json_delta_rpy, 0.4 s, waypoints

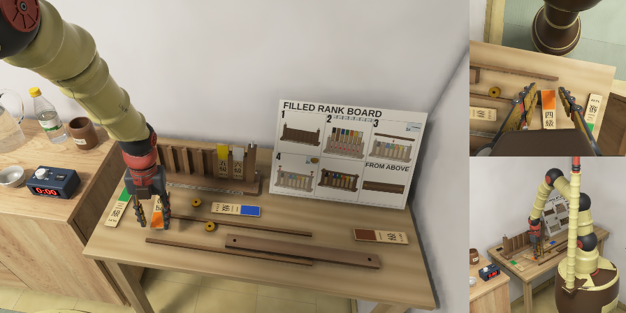R 474 -22 849, -13 -1 -99, -21 98 2, 50. Base. Camera 21 -310 1605, 69 10 -72, 15 -99 0

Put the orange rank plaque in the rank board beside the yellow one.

{"arm": {"position": {"x": -0.2, "y": 1.2, "z": -31.0}, "rotation": {"roll": 0.3, "pitch": -0.1, "yaw": 0.4}, "grip": 0.20}, "base": {"forward": -0.1, "left": -0.2, "turn_left": 0.0}}
